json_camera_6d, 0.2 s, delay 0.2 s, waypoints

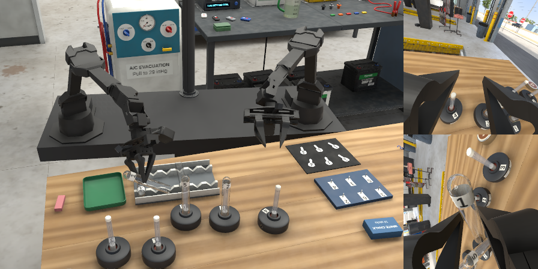R -154 117 1066, 16 97 -20, -61 26 75, 22. L 187 25 1074, -5 82 -57, -100 -4 3, 38. Camera 1713, 1 -84 -55
{"right": {"position": [-0.154, 0.117, 1.066], "rotation": [-0.778, 0.002, -0.628, -0.607, 0.257, 0.752], "gripper": 0.022}, "left": {"position": [0.187, 0.025, 1.074], "rotation": [-0.005, -0.573, -0.819, -0.999, -0.039, 0.033], "gripper": 0.038}}

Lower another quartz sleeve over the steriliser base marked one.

{"right": {"position": [-0.133, 0.115, 1.010], "rotation": [-0.387, -0.222, -0.895, -0.886, 0.358, 0.294], "gripper": 0.012}, "left": {"position": [0.187, 0.025, 1.074], "rotation": [-0.015, -0.565, -0.825, -0.999, -0.035, 0.042], "gripper": 0.038}}
